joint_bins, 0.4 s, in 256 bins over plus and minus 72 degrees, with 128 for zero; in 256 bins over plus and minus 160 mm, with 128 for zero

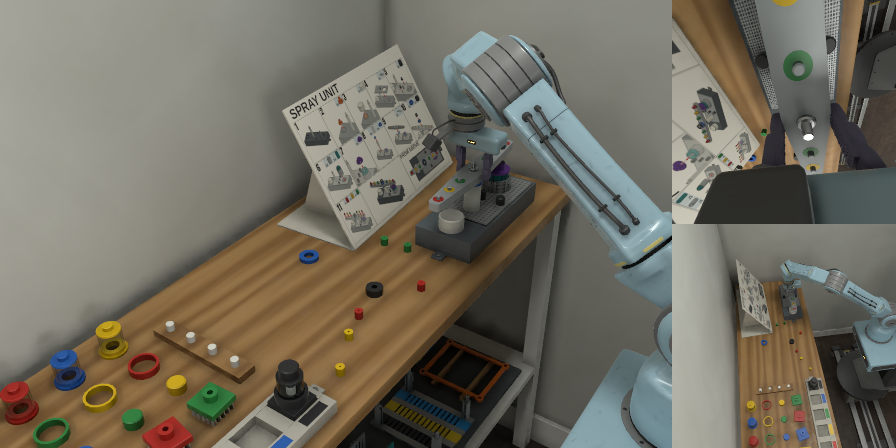R joints 4 51 -49 80 18 77 11, 577 -301 135, 2 -1 -100, -100 0 -2, 43. Torso joints 481. Base. Camera -19 835 807, 53 -66 -53, -79 -61 -4

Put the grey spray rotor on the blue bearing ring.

128 129 128 128 129 127 128 206 128 128 128 128
